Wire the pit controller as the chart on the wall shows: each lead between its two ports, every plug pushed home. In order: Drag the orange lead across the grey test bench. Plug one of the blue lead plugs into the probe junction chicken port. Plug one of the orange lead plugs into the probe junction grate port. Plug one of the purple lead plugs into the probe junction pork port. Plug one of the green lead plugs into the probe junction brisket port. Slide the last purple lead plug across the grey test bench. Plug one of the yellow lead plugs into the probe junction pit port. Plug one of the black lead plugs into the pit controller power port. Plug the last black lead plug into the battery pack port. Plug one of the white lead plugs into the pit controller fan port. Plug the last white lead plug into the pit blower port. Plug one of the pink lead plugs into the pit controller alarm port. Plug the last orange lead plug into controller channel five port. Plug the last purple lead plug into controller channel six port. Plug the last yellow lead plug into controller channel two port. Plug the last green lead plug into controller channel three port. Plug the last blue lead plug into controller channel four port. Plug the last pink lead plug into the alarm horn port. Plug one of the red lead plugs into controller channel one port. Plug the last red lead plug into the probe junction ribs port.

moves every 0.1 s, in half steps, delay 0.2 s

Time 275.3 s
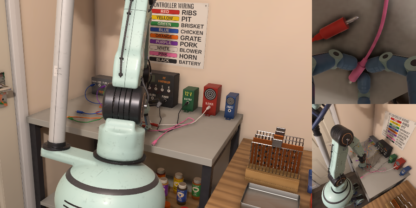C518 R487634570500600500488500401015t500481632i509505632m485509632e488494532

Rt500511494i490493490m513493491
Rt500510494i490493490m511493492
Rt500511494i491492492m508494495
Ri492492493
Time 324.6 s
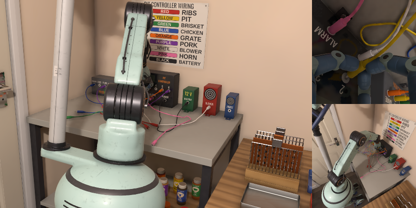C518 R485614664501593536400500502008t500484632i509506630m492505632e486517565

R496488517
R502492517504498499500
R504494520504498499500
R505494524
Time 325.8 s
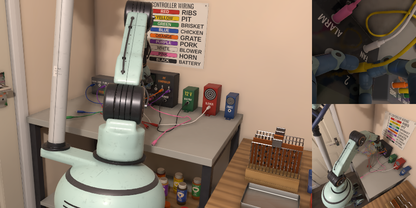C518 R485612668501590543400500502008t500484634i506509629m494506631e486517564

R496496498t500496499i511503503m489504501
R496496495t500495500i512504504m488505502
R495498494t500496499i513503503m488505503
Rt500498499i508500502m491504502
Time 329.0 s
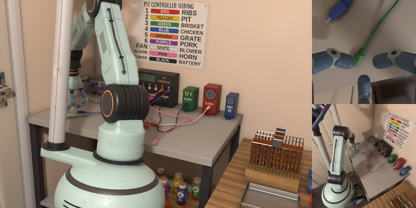C518 R412622604500600500535500406027t500479633i519510633m481511633e456508550

R497510497
hold
hold
R498514501
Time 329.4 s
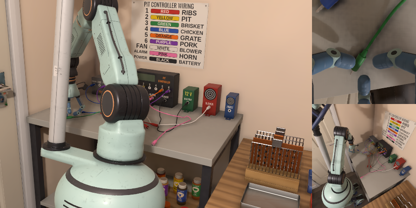C518 R409629603500600500536500407027t500479633i519510633m481511633e453511553

R498526501
R498526501
R500518500
R500510500
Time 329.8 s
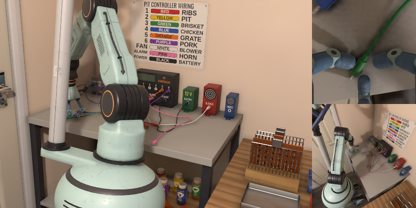C518 R409632603500600500536500407027t500479633i519510633m481511633e452512554

hold
hold
R500502500t500504500i496498500m504498500
hold
Rt500504500i496498500m504498500
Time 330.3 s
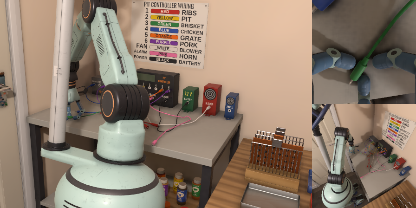C518 R409634603500600500536500407027t500479632i518510632m481511632e451513555

Rt500503500i496498500m504498500
Rt500503500i496498500m504498500
Rt500499500i496498500m504497500
Rt500499500i500499500m500499500
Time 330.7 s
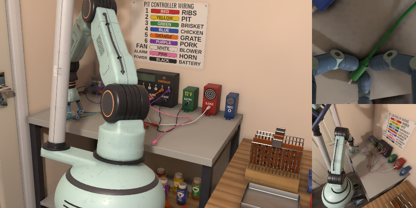C518 R409634603500600500536500407016t500483632i514508632m486509632e451513555

Rt500503498i496497497m504497497
Rt500509495i491495493m509495493
Rt500511493i488493490m512493490
Ri490493492m509493493
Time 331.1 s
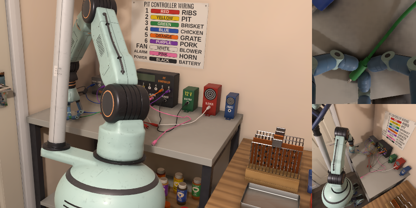C518 R409634603500600500536500407013t500484632i511507632m488507632e451513555

Rt500509496i493493495m505493496
Rt500507497i496494497m502494498
hold
Ri496493496
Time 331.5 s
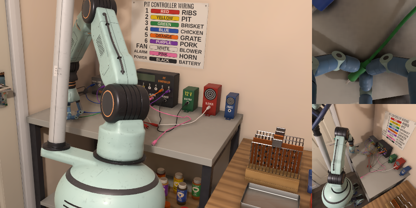C518 R409634603500600500536500407008t500485631i508507630m493507630e451513555

R500496500
R500474500m501493498
R500450500
R504422502
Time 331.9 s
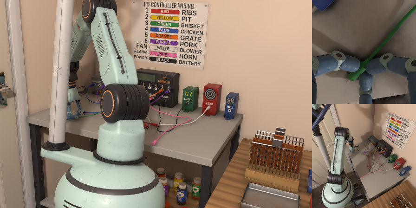C518 R409633603500600500536500407008t500485632i508507631m493507630e451513555

R509404508500504500500
R524402516500516500500t500509494i496492495m502493496
R542408524500528500500t500510493i495491494m503492495
R557426532498540501500t500511492i494490493m504491494
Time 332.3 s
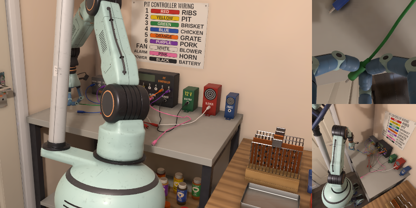C518 R411615604500600500533500406008t500485632i508506631m492506631e456506548

R568440542497554500500t500512492i493490493
R573456545497560503500t500511493
R578468546497560505500
R579476545497560508500
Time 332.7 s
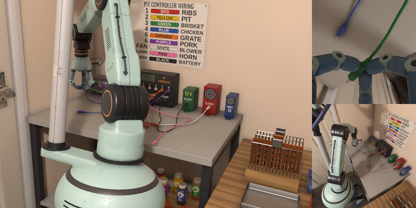C518 R424599612499600500499500400007t500485632i508506631m492506630e465501544

R578484546497560508500
R579490548498560510500
R580494550501560510500
R579498548504558510500
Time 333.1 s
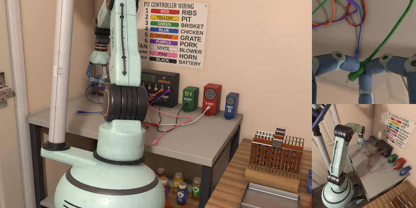C518 R441595622492600499455495411007t500485632i508506631m492506631e472501546

R580500547504560510500i494489493m503490495
R580506547504560510500
R578510547505558509500
R577514549508560509500
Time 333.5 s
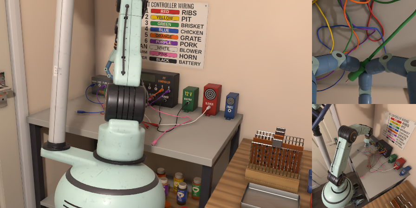C518 R458594633484599506421491440007t500485632i508506631m492506631e480502548

R576518548509558508500
R577528549509554508500
R578540554510548505500t500511492i495489493m502490495
R573552553508534503500
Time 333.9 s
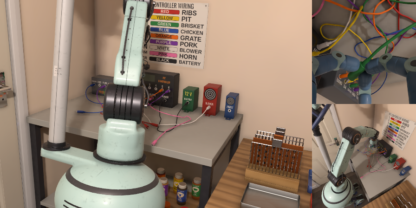C518 R475598644483597519403487479007t500485632i508506631m492506631e486505551

R562562550507520502500
R541560535
R523552523
R508530512502500499500i496489494m501490496
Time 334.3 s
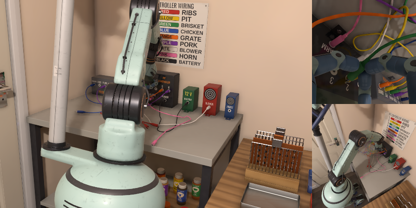C518 R490610655485595527401484501007t500484632i508505631m492506631e492512559

hold
hold
hold
R502500506
